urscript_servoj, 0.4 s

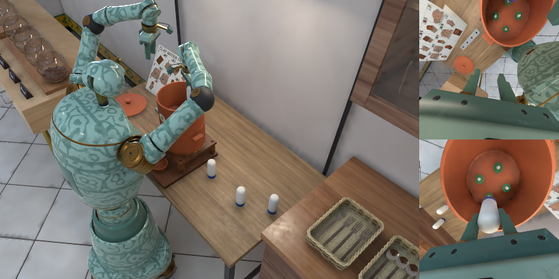R joints 131 12 -101 82 -96 111 -135, 487 -27 425, 0 -1 -100, 25 97 -1, 41. L joints 152 27 -103 86 -104 146 -58, 410 157 569, -6 10 -99, -85 -52 0, 39. Torso joints 279. Base. Camera -256 -1067 1429, 44 54 -72, 77 -64 -1
servoj([2.2874, 0.2177, -1.7596, 1.4329, -1.6740, 1.9447, -2.3500]) # right
rq_move(159) # right
servoj([2.6487, 0.4794, -1.7997, 1.5020, -1.8114, 2.5557, -1.0098]) # left
rq_move(164) # left
set_torso([0.279])
set_base([0.000, 0.000, 0.0000])

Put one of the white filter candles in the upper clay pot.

servoj([2.2383, 0.2335, -1.7627, 1.4861, -1.6922, 1.8874, -2.2884]) # right
rq_move(173) # right
set_base([0.000, 0.000, -0.0001])
